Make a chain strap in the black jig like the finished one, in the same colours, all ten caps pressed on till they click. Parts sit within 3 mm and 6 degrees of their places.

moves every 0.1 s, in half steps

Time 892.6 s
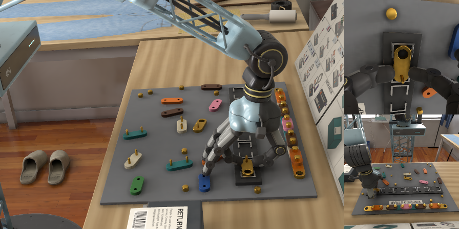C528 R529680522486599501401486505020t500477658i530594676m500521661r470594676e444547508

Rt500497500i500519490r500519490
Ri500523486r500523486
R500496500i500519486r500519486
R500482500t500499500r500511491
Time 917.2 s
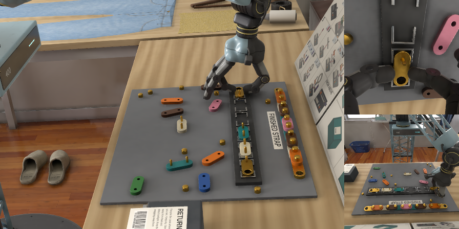C528 R536681621486599501401486507019t500477658i530594677m500520661r470595676e472548558

hold
Rt500498500m500502500
Rt500498500m500502500
Rt500497500i500506497m500504500r500505497
R500496500t500498500i500517491r500516491
R500482500i500520488m500502499r500517491
R495468497i500519488r500516490
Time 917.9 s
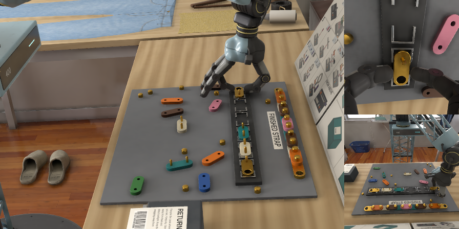C528 R536679621486599501401486507025t500475657i530607670m500524661r470607670e471548558

R481458483i500515489r500514490
R462458466i500511491r500513490
R445468449500498498500i500507494
R430482437e453448441
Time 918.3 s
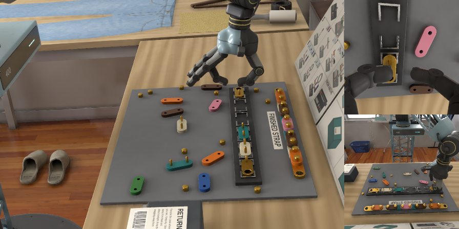C528 R529671615487599501401487506026t500474658i530622659m500524660r470622659e465538552

R423492432r500502498
R425496430502498500500i500501499
R425498432500498498500r500501499
R423500432500498498500
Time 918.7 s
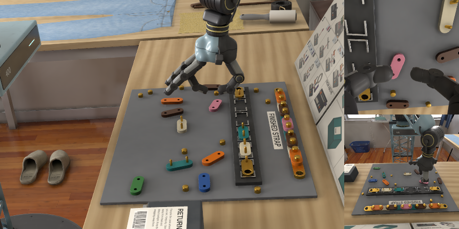C528 R513671600489599501401489505026t500474658i530624657m500524660r470624657e455528541

R423502432
R425504432500498500500
R430508435
R438514444500498500500
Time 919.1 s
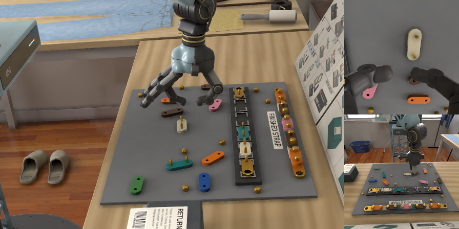C528 R498672587491600500401491503026t500474658i530624657m500524660r470625657e444520533

R459522462
R479524481
R493518495
R498510498
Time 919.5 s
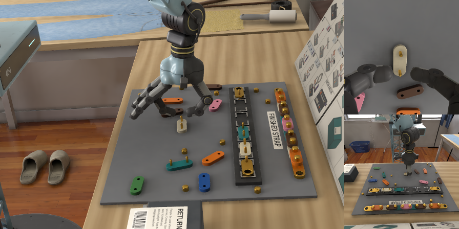C528 R492676581491600501400491503026t500474658i530624657m500524660r470625657e442520530

hold
R500500500
hold
hold
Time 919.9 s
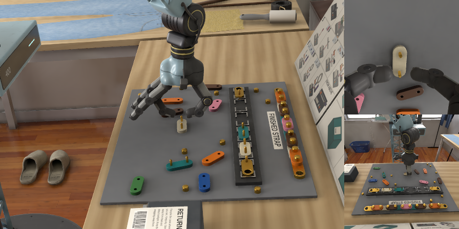C528 R492676581490600500401490503026t500474658i530624657m500524660r470625657e443520530

R500514502500498500500
R500530502
R500538502500498500500
R500534502e518524499
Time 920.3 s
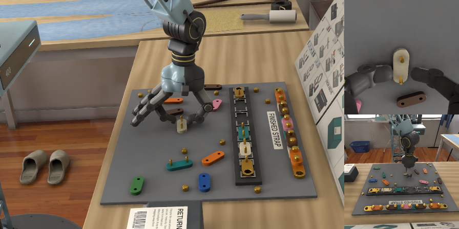C528 R492682582490600500401490502026t500474658i530624657m500524660r470625657e446523531

R498520502e510516498
R500506500
hold
R500500500
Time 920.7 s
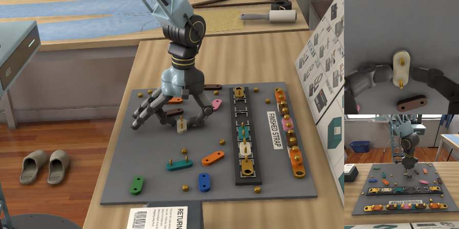C528 R492684582490600500400490502026t500474658i530624657m500524660r470625657e447525530

Rt500502500m500498500
Rt500505500m500495500
hold
Rm500495500
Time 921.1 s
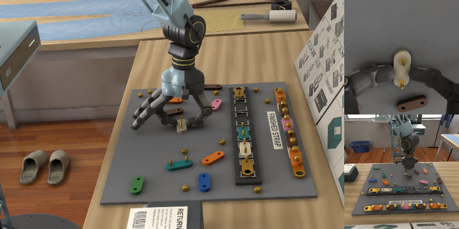C528 R492684582490600500400490502020t500478658i530624657m500521660r470625657e447525530

Rt500499500m500499499
Rt500500499i500497503m500496498r500497503
R500500500t500501498i500495505m500495497r500493506
R500494500t500503498i500493506m500495498
R500488500t500503499i500492506r500493506
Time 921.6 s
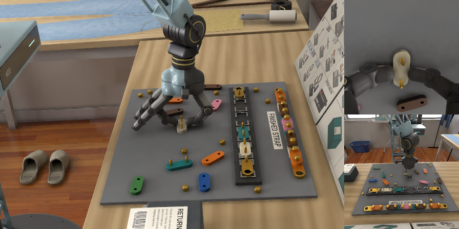C528 R492683582490600500400490502019t500477657i530621661m500519659r470620661e447525530

R500476500i500494505r500492506
R504464501t500504499i500492506m500494498r500492506
R522452508i500492505r500494504
R542450519500502502500t500505498i500494504m500493497r500493504
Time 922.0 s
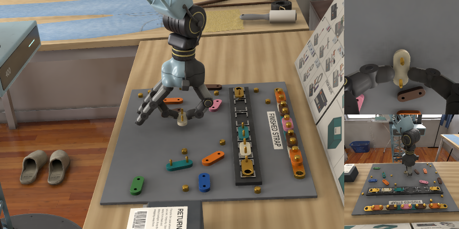C528 R494676582491600500400491502018t500478658i530611668m500519660r470611668e444521530

R566462529i500493504m500492497r500493504
R584476538501504504500i500492505r500492505
R593490543r500492505
R593498543498502502500i500493504r500493504
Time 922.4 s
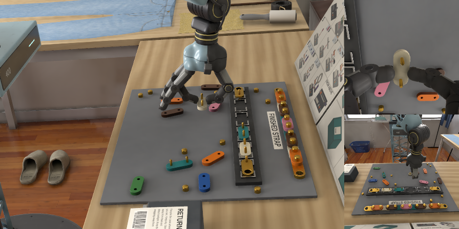C528 R509670589488599501401488504018t500478658i530603673m500519660r470603673e450526534

R591502543498502502500
R590506541500504502500
R586514538e550558530
R572522532500502500500i500498500r500498501
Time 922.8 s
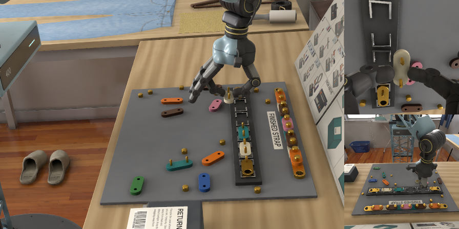C528 R528672598486599501401486506018t500478658i530599675m500519660r470599675e461537541

R546528521
R520530511i500498501
R505520503i500497501
R502508500
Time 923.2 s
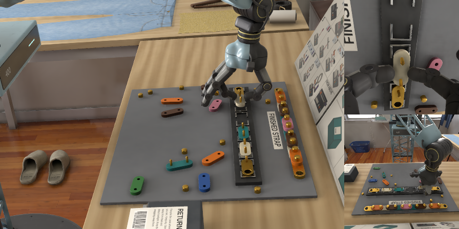C528 R534677601485599501401485506018t500478658i530597676m500519660r470597676e466544545

hold
hold
R500500498
hold
R500502498500502500500
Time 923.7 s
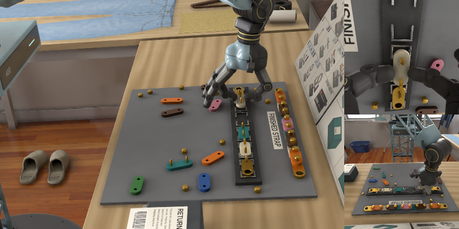C528 R534677601486599501401486506018t500478658i530594676m500519660r470597676e466544545

R497506496
R497510496
R500512498
R500510502
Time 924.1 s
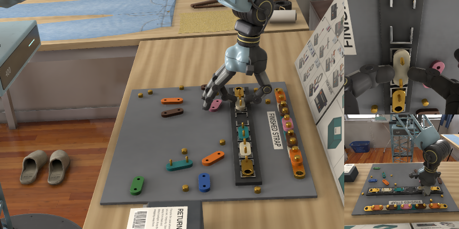C528 R534679600486599501401486507018t500478658i530594676m500519660r470597676e466545545

R503506506
R503504506
R500506502
R498506500
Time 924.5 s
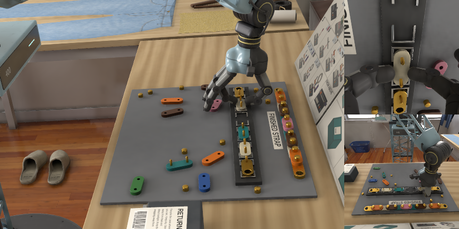C528 R534680601486599501401486507018t500478658i530594676m500519661r470597676e467546545

R498504498
hold
hold
hold
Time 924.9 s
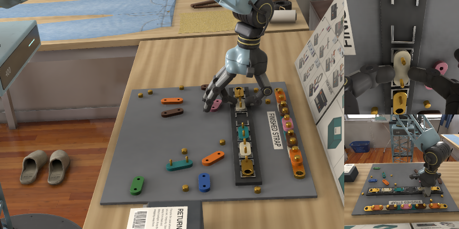C528 R534681601486599501401486507018t500478657i530594676m500520661r470597676e467546545

Rt500502499m500496498
Rt500500499m500499500
Rt500499500m500501500
R500500500
R500500500t500498500m500502500
Rm500502500
Rt500497501i500509496m500504500r500508496
R500496500i500519490r500516491
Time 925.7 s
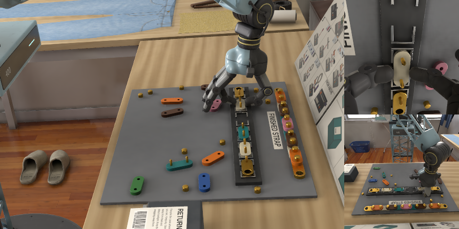C528 R534681601486599501401486507024t500476657i530598675m500523661r470601674e467546545

R500480500i500520489r500521487
R497464496500502500500i500518488m500500499r500517488
R483456474500514498500i500514490r500511491
R467458449500526498500i500510492r500508493
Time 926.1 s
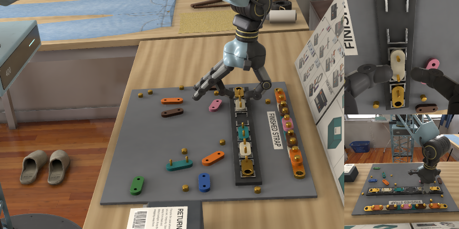C528 R532674598487599502402487513026t500474658i530620661m500523660r470619662e464541544

R453470427500534500500r500505496
R448484420500536500500i500503497r500505496
R445496418500538500500r500504496e446460446
R445498416500538500500
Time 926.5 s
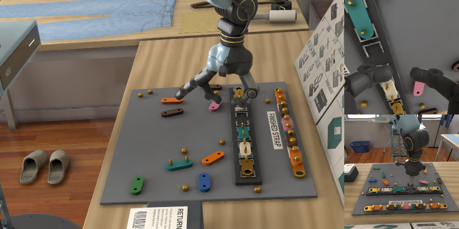C528 R521671582489599505409488539026t500474658i530624657m500523660r470622659e453530534

R445500414500540500500r500502498
R445498416500540500500
R445498416500540500500r500503497
R445500416498538500500r500505496
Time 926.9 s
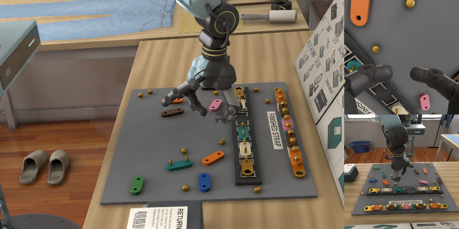C528 R510671564491599508423488563026t500474658i530624657m500523660r470621660e442523526

R445500416498538500500
R445500416498538500500r500504496
R445500416498538498500r500501499
R445502418498538498500
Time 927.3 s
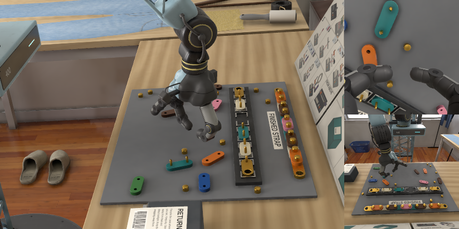C528 R499671547495600508443490582026t500474658i530624657m500523660r470625656e431516520

R446506422498538500500
R451512425500536500500
R467522447500524500500
R481526471498512500500
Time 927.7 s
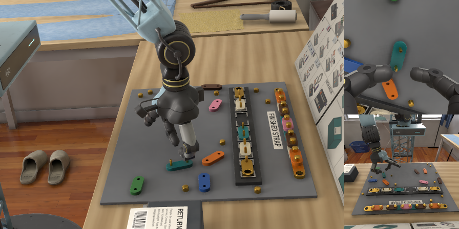C528 R490674533497600509462490592026t500474658i530624657m500523660r470625657e423513516

R494522491498506500500
hold
R500502500
hold
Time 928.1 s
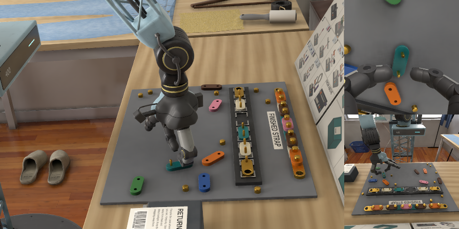C528 R490676533497600509464491593026t500474658i530624657m500523660r470625657e424514516

hold
R500514500
R500530502500502500500
R500538502
